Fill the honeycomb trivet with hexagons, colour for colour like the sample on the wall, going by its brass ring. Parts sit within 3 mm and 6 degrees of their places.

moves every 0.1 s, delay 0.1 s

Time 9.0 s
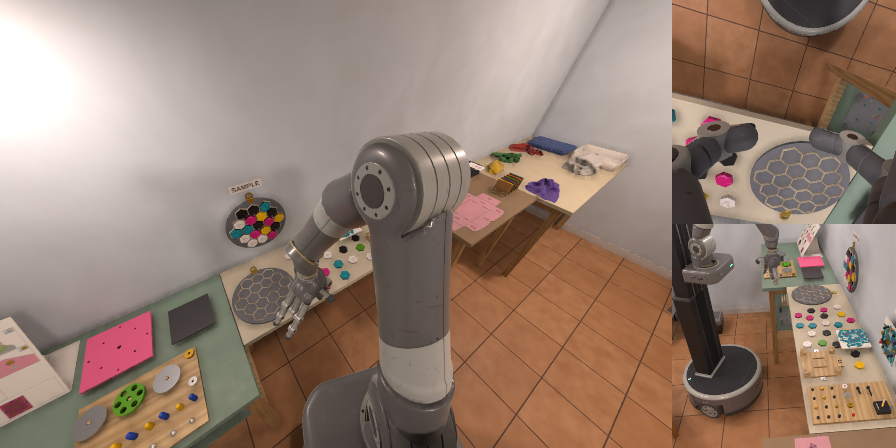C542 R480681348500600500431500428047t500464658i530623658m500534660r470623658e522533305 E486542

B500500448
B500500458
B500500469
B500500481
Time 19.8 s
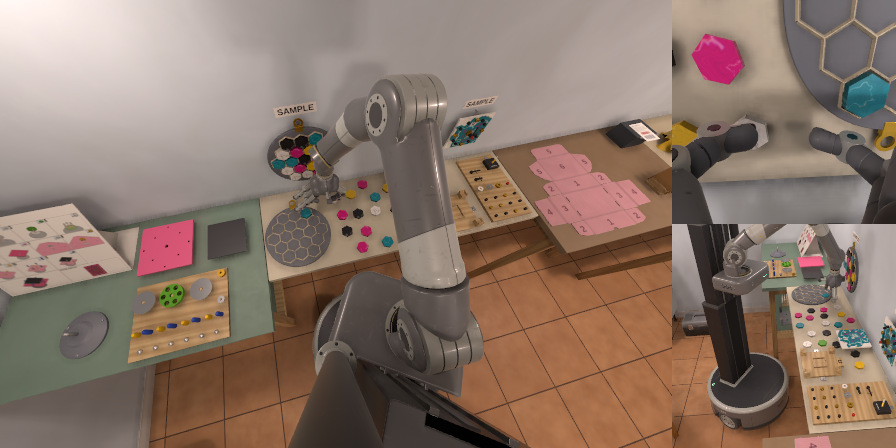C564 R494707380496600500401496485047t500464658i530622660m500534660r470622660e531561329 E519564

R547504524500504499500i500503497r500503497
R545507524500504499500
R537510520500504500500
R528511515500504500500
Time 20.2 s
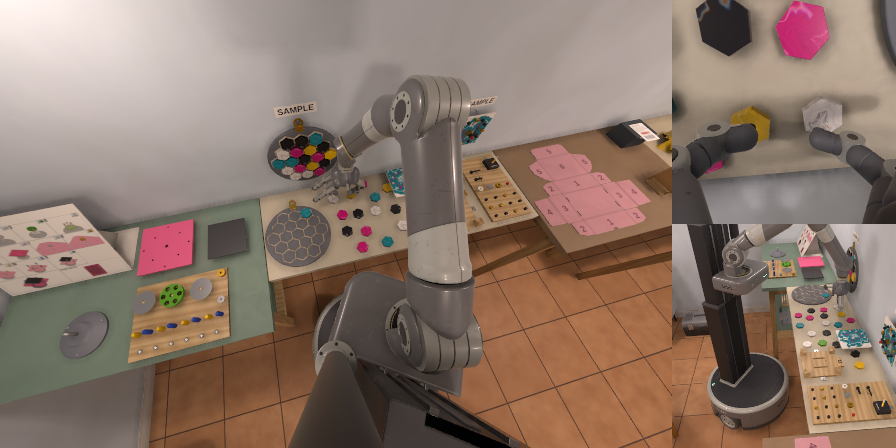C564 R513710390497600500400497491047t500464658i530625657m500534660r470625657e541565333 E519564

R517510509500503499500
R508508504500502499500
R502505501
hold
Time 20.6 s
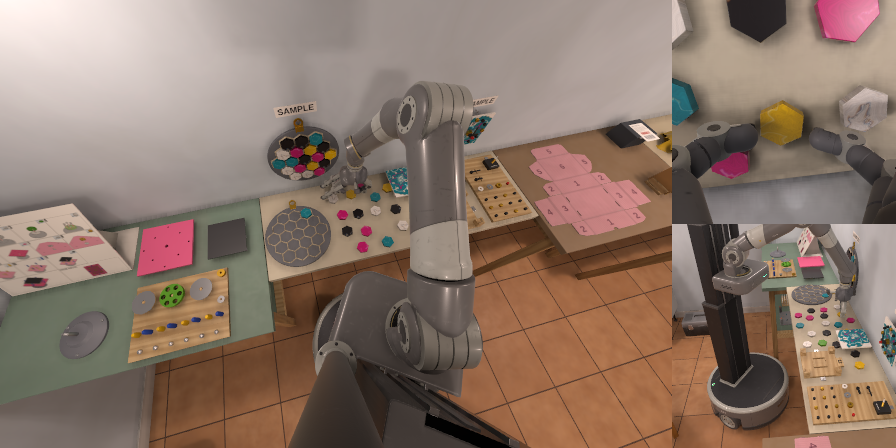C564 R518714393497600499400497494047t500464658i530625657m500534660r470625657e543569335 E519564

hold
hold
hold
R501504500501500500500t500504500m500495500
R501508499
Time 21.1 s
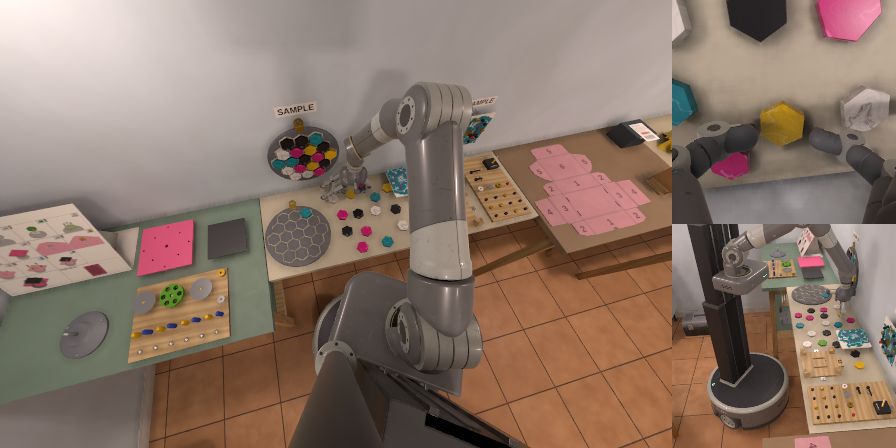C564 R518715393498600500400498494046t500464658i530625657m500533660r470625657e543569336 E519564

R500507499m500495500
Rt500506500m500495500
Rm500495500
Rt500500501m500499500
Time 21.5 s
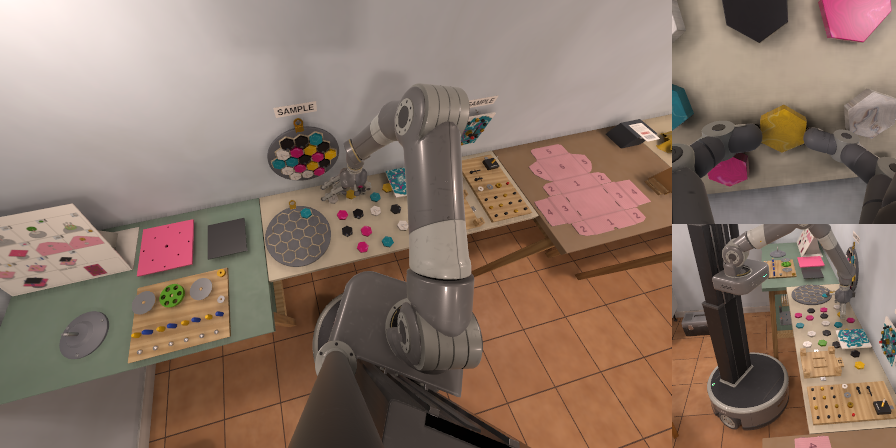C564 R518716393498600500400498494037t500469658i530625657m500528660r470625657e543570336 E519564

Rt500501499i500498502m500497498r500498502
Ri500493506r500493506
R500500500t500502499m500497499
R500499500i500492506r500492506
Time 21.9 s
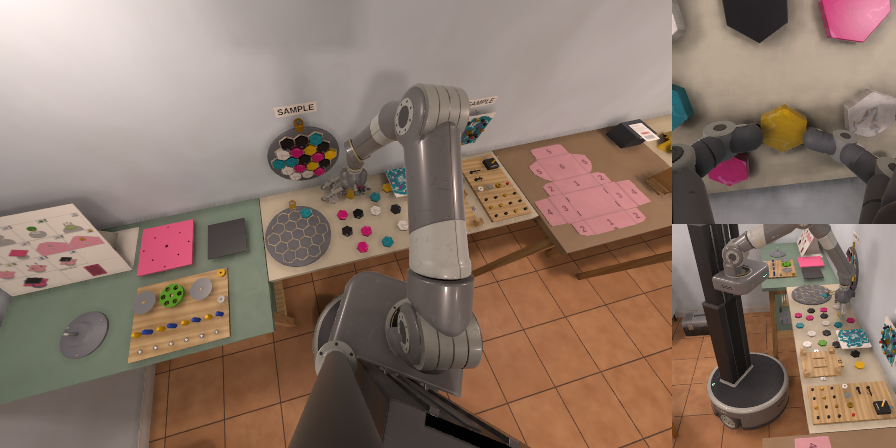C564 R518716393498600500400498494036t500469658i530620661m500528660r470620661e543570336 E519564

R500497500i500493505r500493505
R500495500i500494505r500494505
R500491499500499500500
R498487496500498500500i500496502r500496502
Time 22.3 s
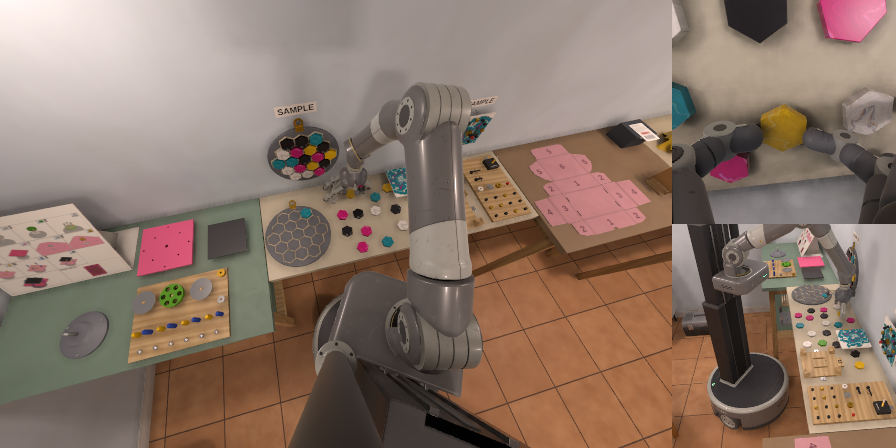C564 R518714393498600500400498493036t500469658i530614666m500528660r470614666e543568335 E519564

R492485489500498501500i500500499r500500499
R485485480500497501500
R479487472500496500500i500500501r500500501
R474490465499497500500e482481485
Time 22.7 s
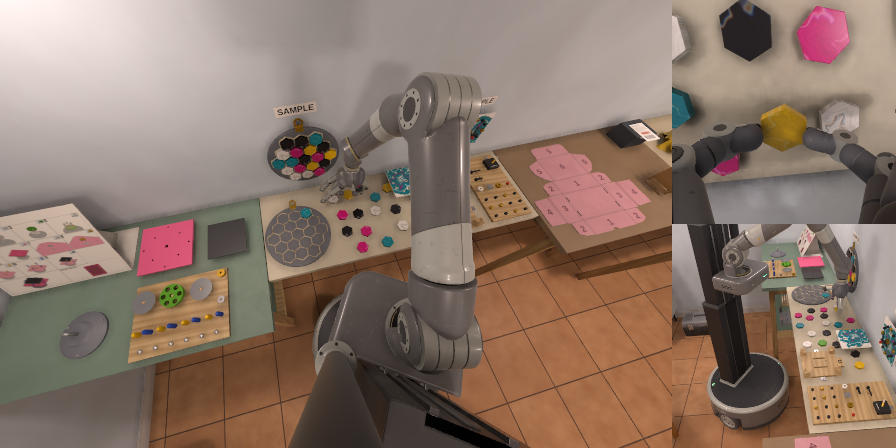C564 R511708385497600500401497489036t500469658i530613666m500528660r470613666e541561330 E519564

R472494463499497500500
R473496463500496500500i500502498r500502498
R473497462500497501500i500505496r500505496
R473499462499497501500
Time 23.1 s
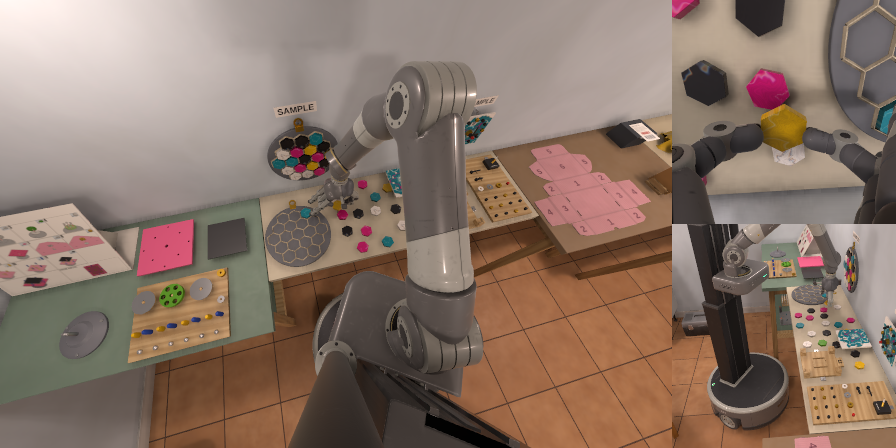C564 R499706368496600500401496484036t500469658i530611668m500528660r470611668e532553324 E519564

R472501463499496500500
R473503465500496500500
R477505469500497501500
R483506476499497501500
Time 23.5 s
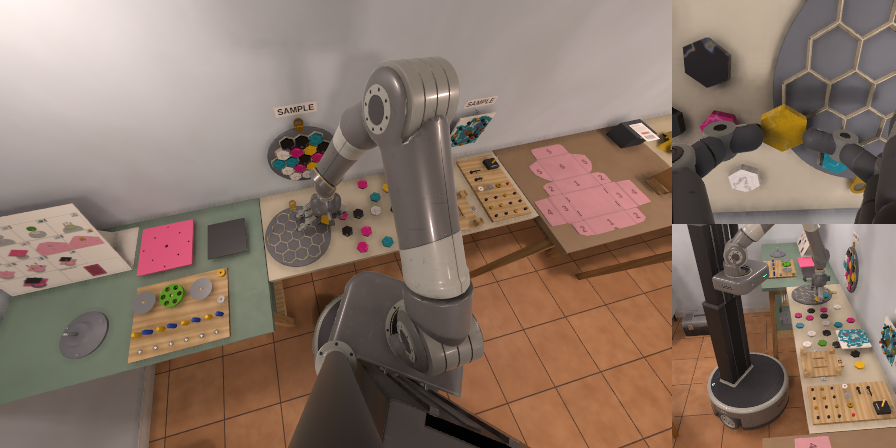C564 R488707353496600500402496479036t500469658i530613667m500528660r470613667e524551319 E519564

R490506485499497501500
R495506493
R498503497
hold
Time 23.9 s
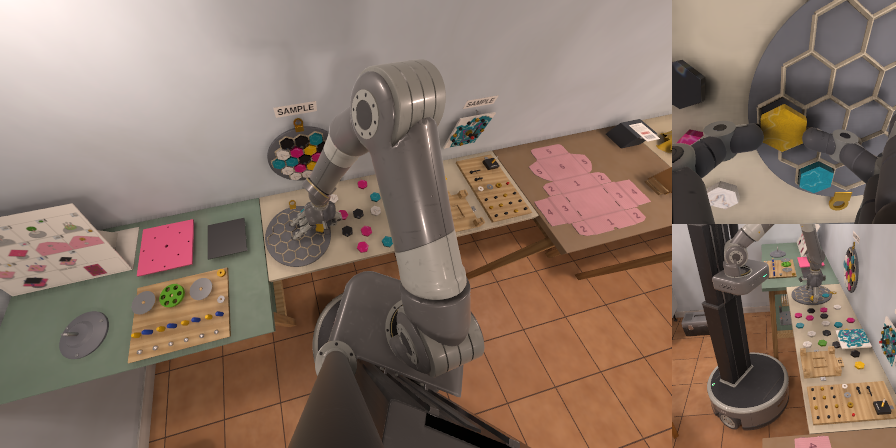C564 R485709348495600499403495477036t500469658i530613667m500528660r470613667e521552319 E519564

R500500500
hold
R500501500
R501505500500499500500
R502509500
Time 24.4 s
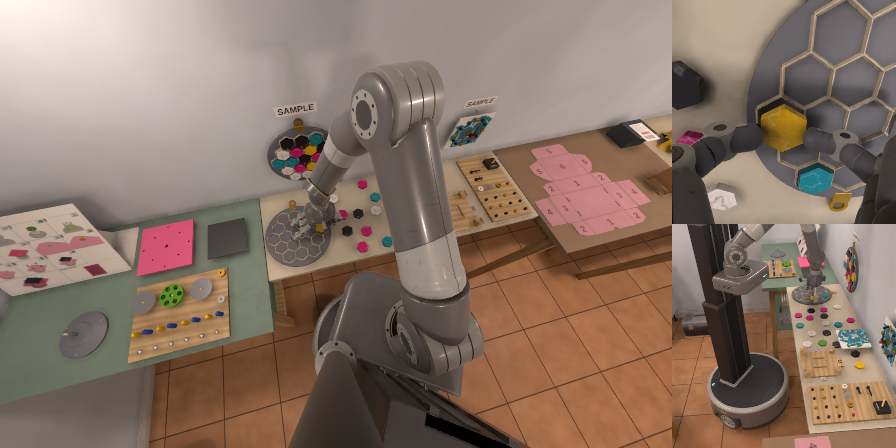C564 R485710348495600499403495476036t500469658i530613667m500528660r470613667e521553320 E519564

R502508500
R501505501
hold
R500501500
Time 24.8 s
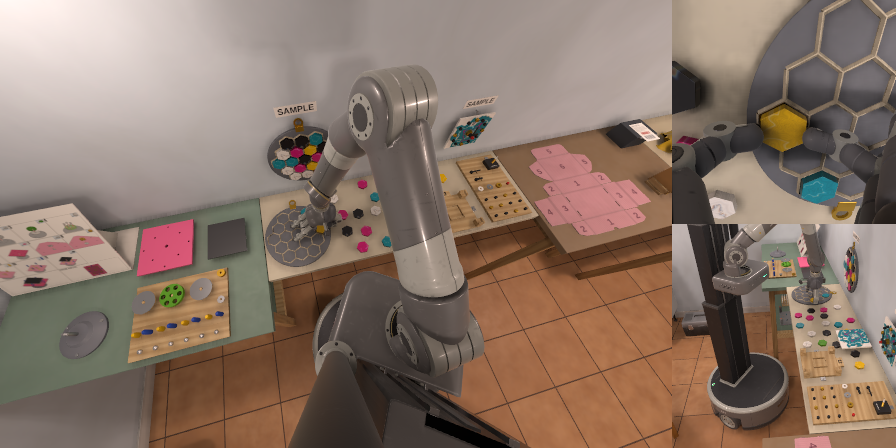C564 R485713348495600499403495476036t500469658i530613667m500528660r470613667e520555321 E519564

hold
hold
Ri500503498r500503498
R500499500t500501500i500501499m500499500r500501499
R500496500t500499500i500501500m500501500r500501500
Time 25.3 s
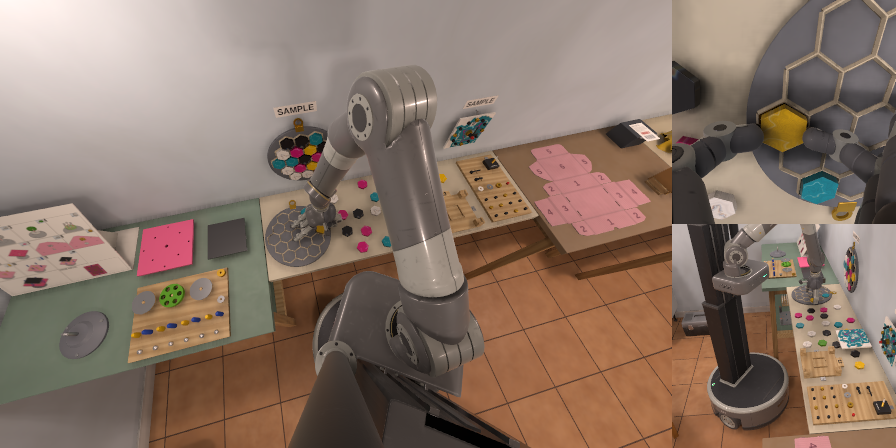C564 R485713348495600499403495476036t500469658i530614666m500528660r470614666e520554321 E519564

R502493500t500497500i500499501m500502500r500499501
R508490503t500496500m500504500
R515489507500501499500t500495500i500503497m500506500r500503497
R525491512500502499500i500507494r500507494
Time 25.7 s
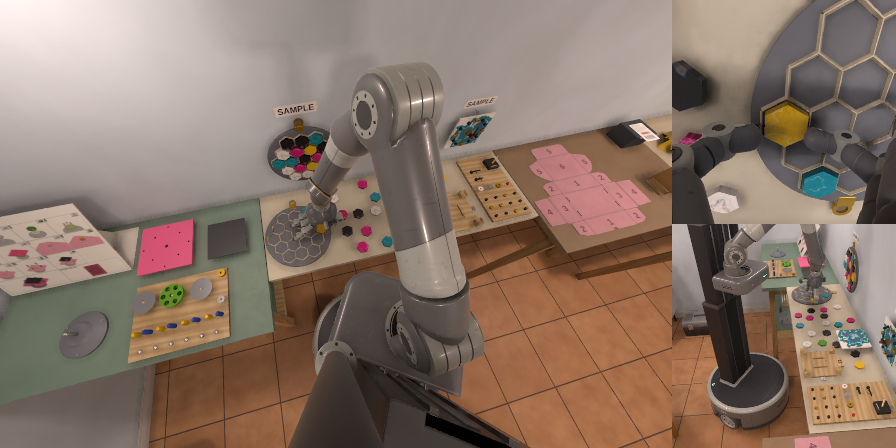C564 R488710350495600499403495476041t500466658i530614666m500530660r470614666e524552320 E519564

R534494516500502500500t500498500i500509493r500509493
R542497520500502500500i500508494r500508494
R546499522500503499500i500505496r500505496
R547503522
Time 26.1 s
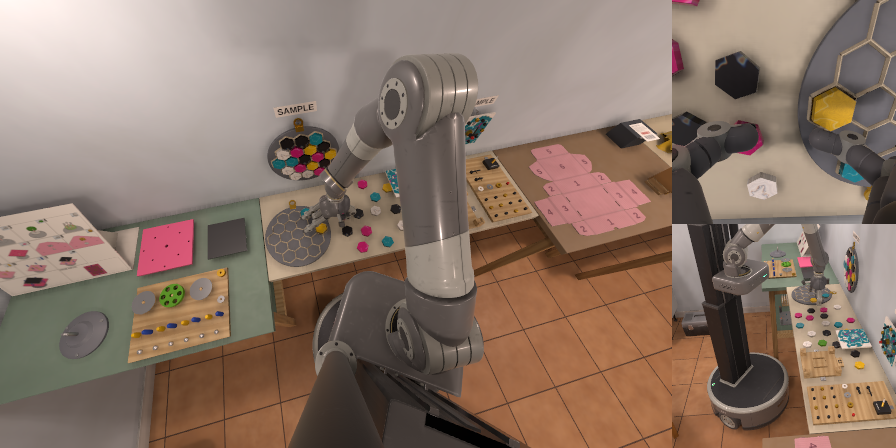C564 R503707357496600499402496479047t500464658i530623658m500534660r470623658e536551322 E519564

R546506522500502499500i500501499r500501499
R539510518500503499500
R529512513i500501499r500501499
R517511508501502499500i500502498r500502498
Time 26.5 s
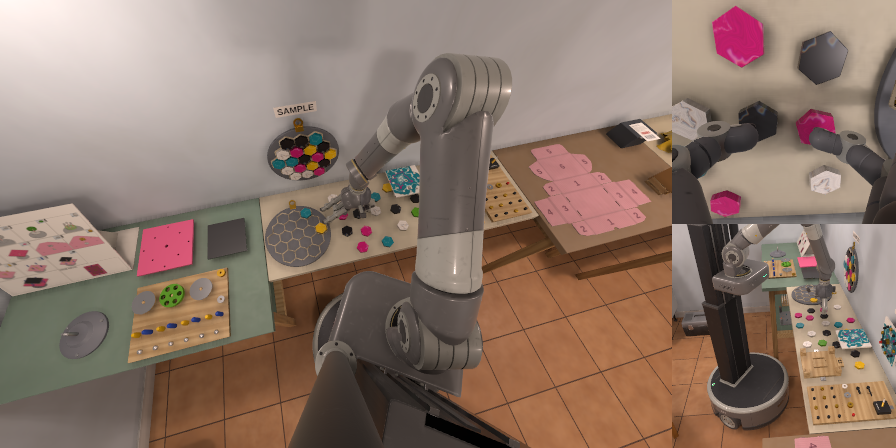C564 R521711366497600499402497483047t500464658i530623659m500534660r470623659e546555326 E519564

R508509504
hold
R500501500
hold
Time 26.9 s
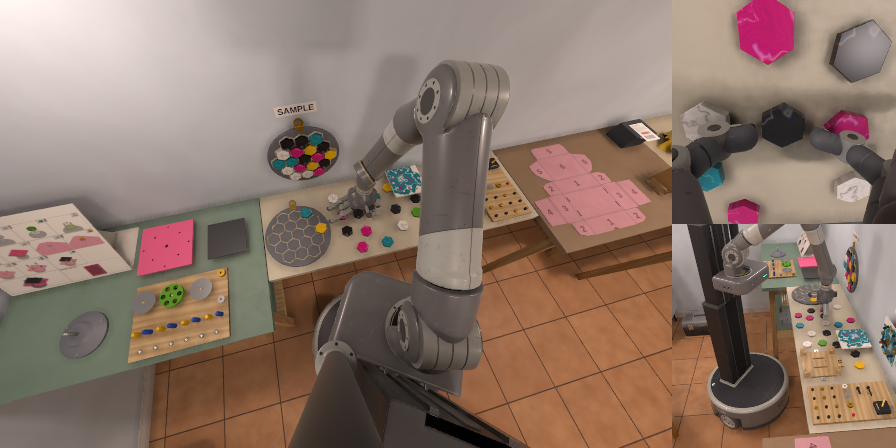C564 R525714367497600500401497484047t500464658i530623659m500534660r470623659e547556328 E519564

hold
R499505500t500503500i500502498m500496500r500502498
R499509501499500500500t500504500
R500507501m500495500
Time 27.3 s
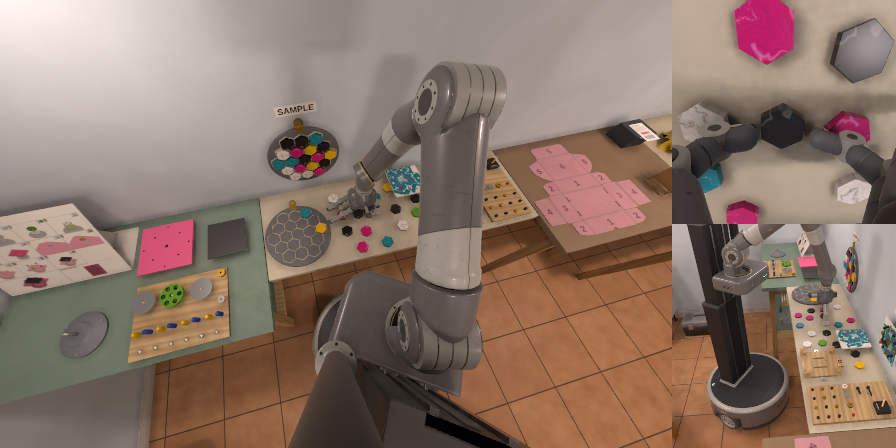C564 R525716368498600499401497484043t500465658i530622659m500532660r470622659e546558329 E519564

Rt500506500m500495500
Rt500506500m500495500
Rm500495500
Rt500500499m500497499r500502498
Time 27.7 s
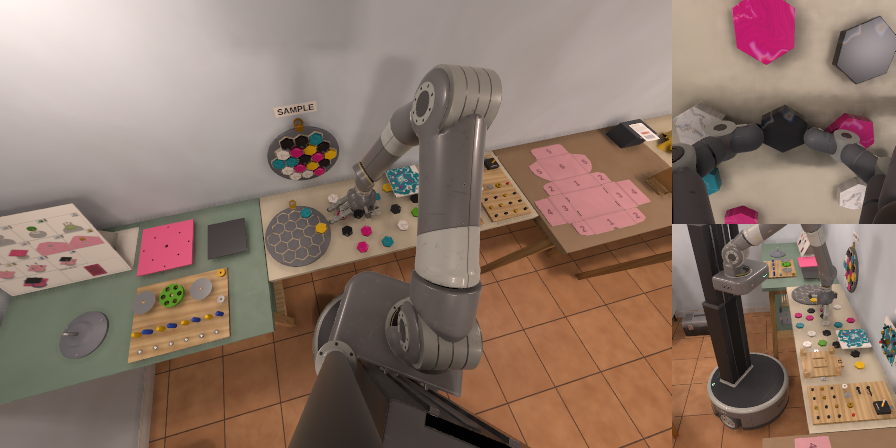C564 R525716368498600499401498484037t500469658i530622660m500529661r470622660e546558329 E519564

Rt500500499i500499500m500496498r500499500
R500500500i500498502r500498502
R500499500i500497502r500498502
R500497500t500502500i500499501r500499500
R500495500
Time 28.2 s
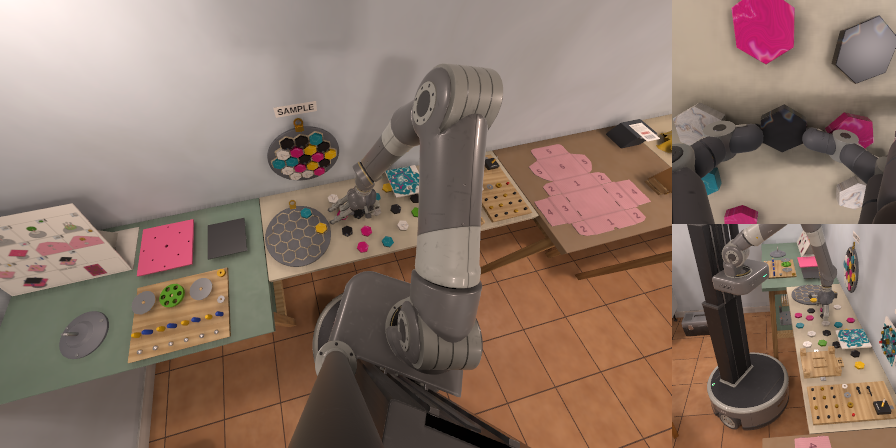C564 R525716367498600499401497484036t500468658i530616664m500528660r470618663e547558329 E519564

R498491499
R495487498500499500500i500501499r500494504e496490492
R484484496500498500500e491488491
R473484494500498501500e486489491
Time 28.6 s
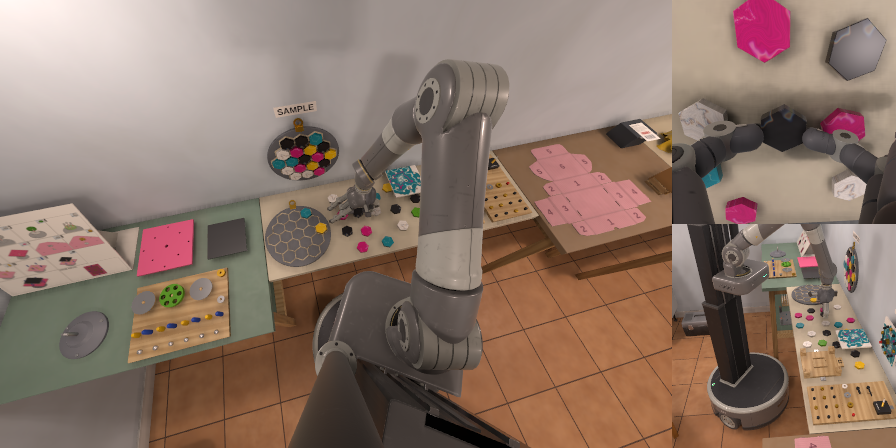C564 R523711367497600499401497483036t500469658i530616664m500528660r470614665e545554326 E519564

R462487492i500499501e479492492
R454490491500498500500i500498502
R450493490500498500500
R450496489499498501500i500500499m500497500
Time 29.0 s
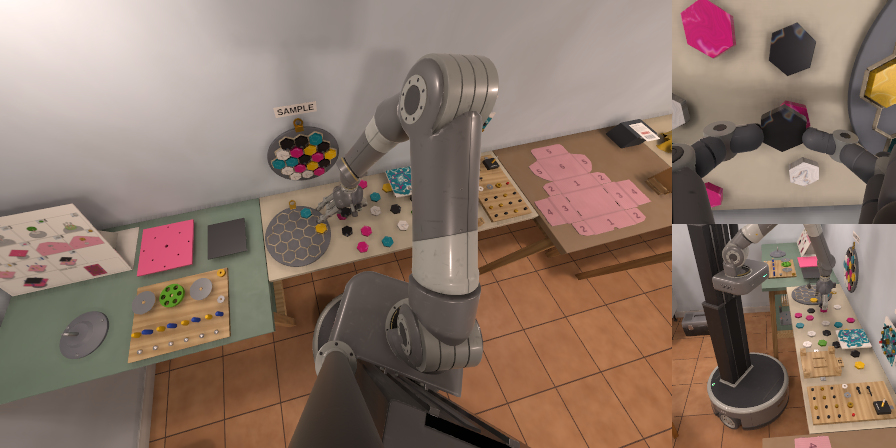C564 R505706363497600499402497480036t500469658i530616665m500528660r470611667e534552322 E519564

R451500489499498501500
R453503490500498501500i500501499
R459504491500498501500t500503499i500496503
R468505493500498501500
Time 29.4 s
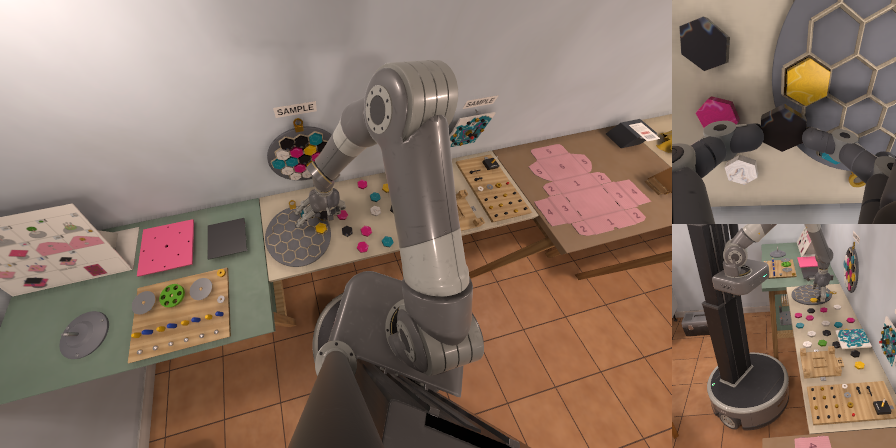C564 R484707359496600498403496478036t500469658i530616664m500528661r470611667e522554322 E519564

R481507496
R491507498
R497503499
hold
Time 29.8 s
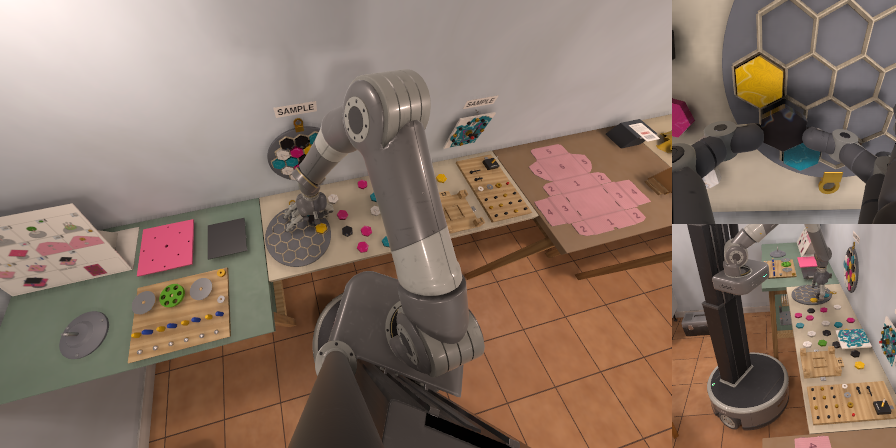C564 R476709357496600498403495476036t500469658i530611668m500528661r470611667e518557322 E519564

hold
R500500500
R500501500
R501505501500499501500
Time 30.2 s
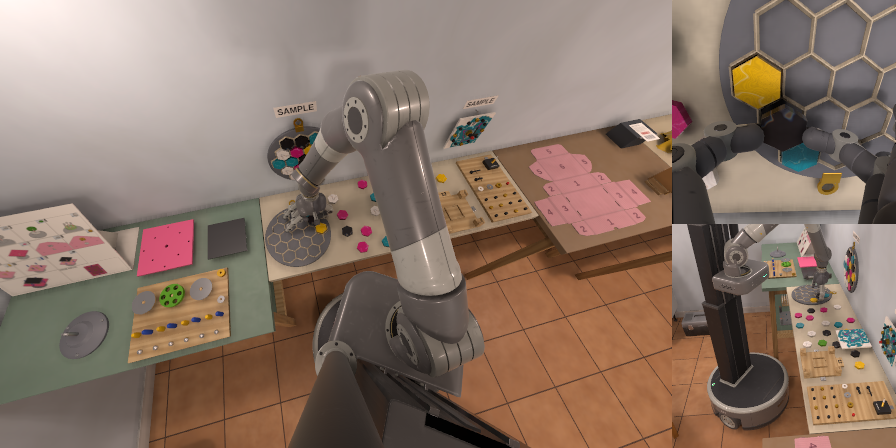C564 R476709357495600498403495476036t500469658i530611668m500528661r470611667e518557322 E519564

R501509501
R501509501
R500505501501500500500
R500502500
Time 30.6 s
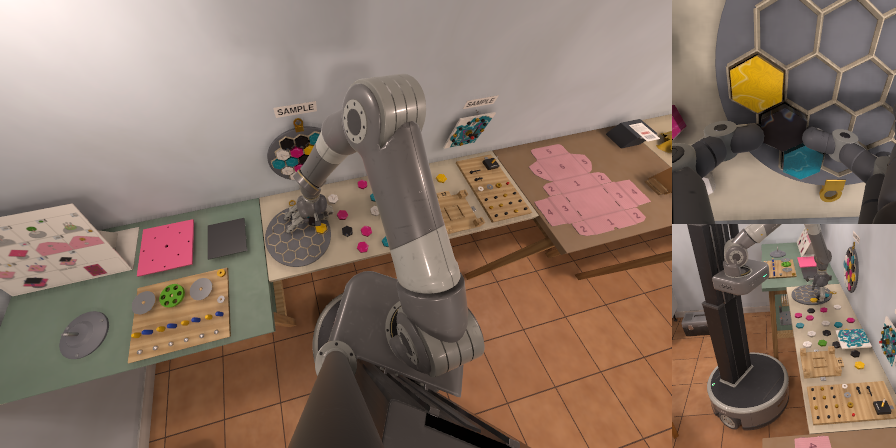C564 R476713357494600499403494476036t500469658i530611668m500528661r470611667e518559324 E519564

hold
hold
R500500500t500501499m500498499
R500499500t500500501m500499500
R500496500t500498500m500502500
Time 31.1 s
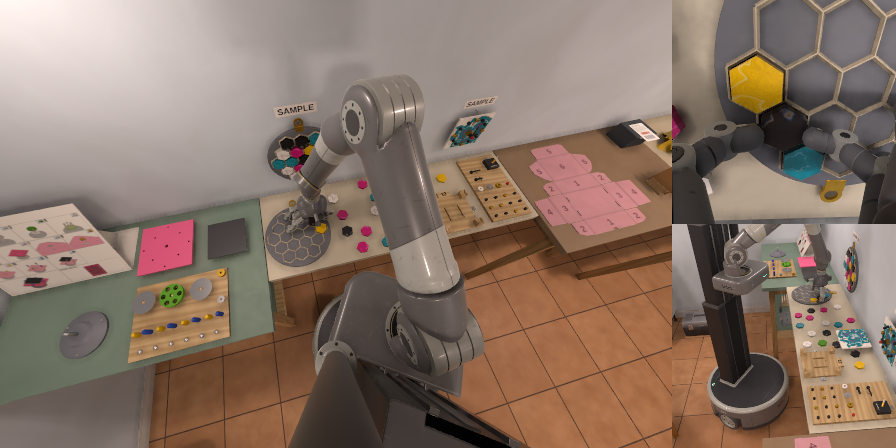C564 R476713357494600499403494475036t500469658i530611668m500528661r470611667e518559324 E519564

R501492500t500497500m500503500
R506487501500501499500t500494500i500502498m500507500r500502498
R512483503500503498500t500496500i500508494r500508494
R523481506500505498500i500511492r500511492
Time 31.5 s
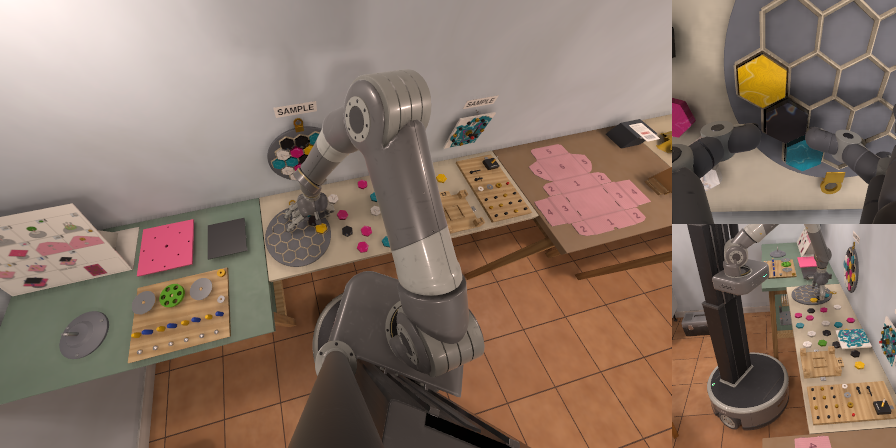C564 R479708358496600499403496477045t500465658i530613666m500533661r470613666e520555321 E519564

R534482510500506497500i500510492m500501499r500510492
R543485512500506497500i500506495r500507495
R548487513501505497500i500503497r500504497
R551489514501505496500i500503497
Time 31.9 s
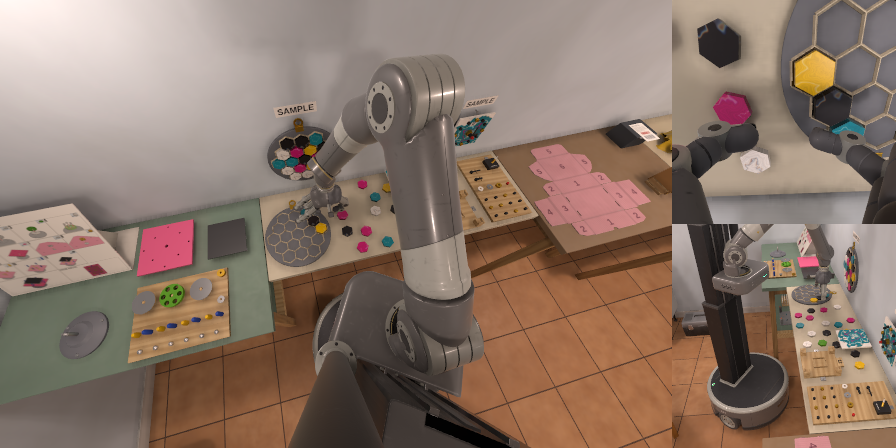C564 R497700363500600501401500486047t500464658i530620661m500534660r470624657e529549319 E519564

R552490514500506496500i500505496
R551492514500506497500
R551494514501506497500i500503497r500500499
R552495514501506496500i500504496
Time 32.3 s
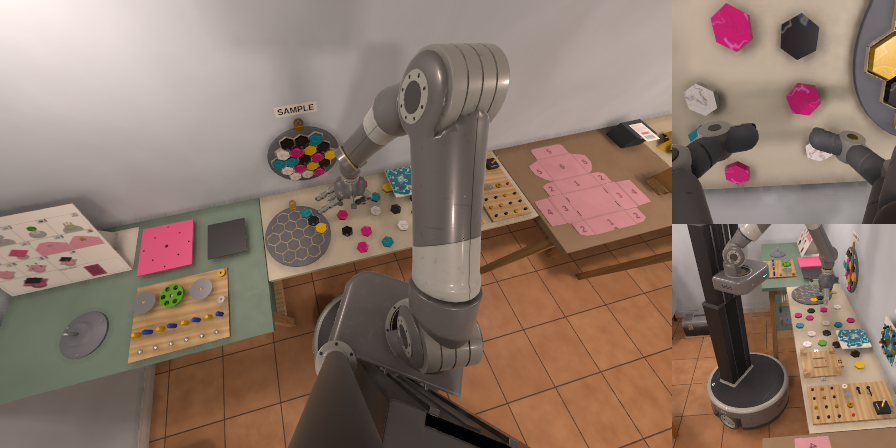C564 R520697369504600501400504495047t500464658i530622660m500534660r470624658e539546318 E519564

R552495514500506496500r500502498e515499500
R552496514500506497500r500505496e515500501
R552496514501506497500r500505496e516501502
R552497514501506496500
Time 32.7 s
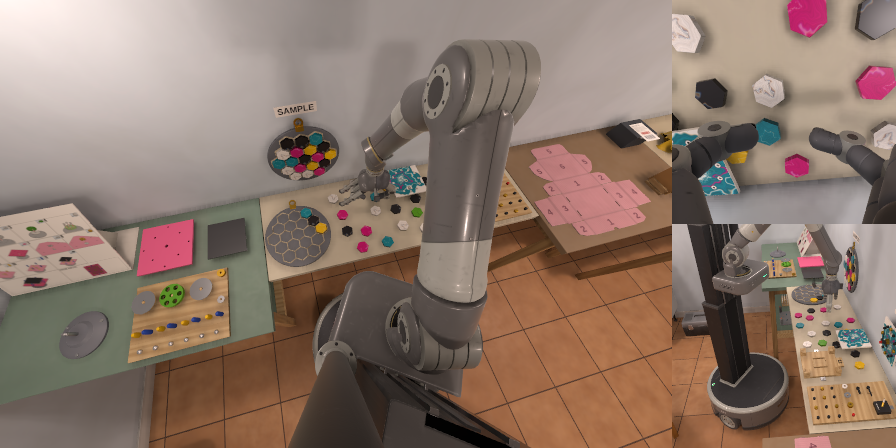C564 R543695376509600501401509504047t500464658i530621660m500534660r470624657e546546318 E519564

R551498514501506496500
R552498515501506497500
R552498515501505497500
R552499514501505496500
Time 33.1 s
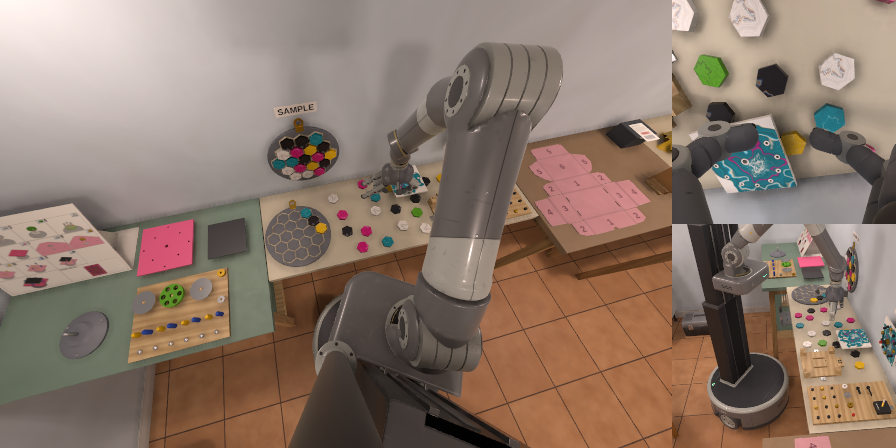C564 R566694382514599501402514513047t500464658i530621660m500534660r470624658e555548320 E519564

R552500514500506496500
R552499515501506497500
R552500514501506497500
R552500514501506496500
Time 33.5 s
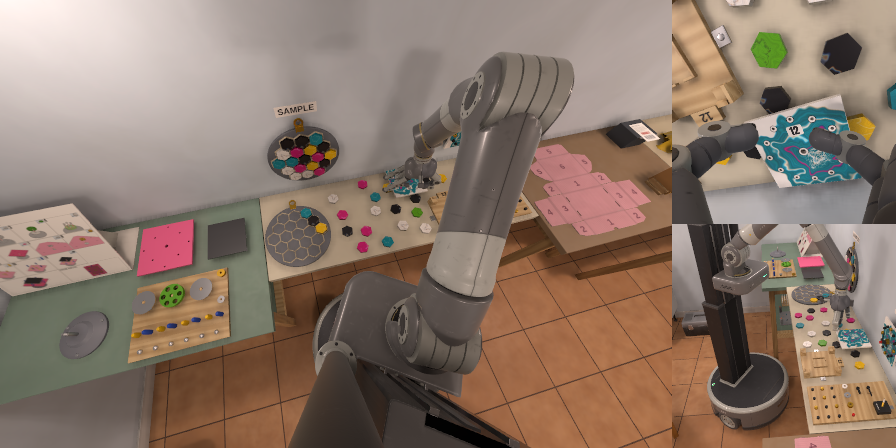C564 R589694389519598500404518522047t500464658i530621660m500534660r470624658e563553323 E519564

R551501514501505496500
R552502514501505497500
R552502514501506497500
R552503514501506496500
